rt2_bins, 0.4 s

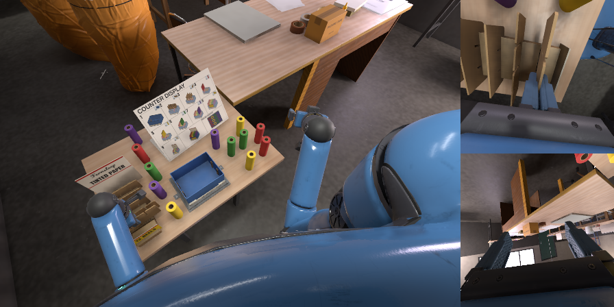R 475 -458 1190, 68 -42 -60, 52 85 0, 94. L 369 267 971, 0 0 -100, -95 -30 0, 7. Base. Camera 94 -23 1755, 48 -17 -86, -34 -94 0

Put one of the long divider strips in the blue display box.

0 128 128 128 128 128 128 0 160 82 160 122 127 139 255 128 128 128
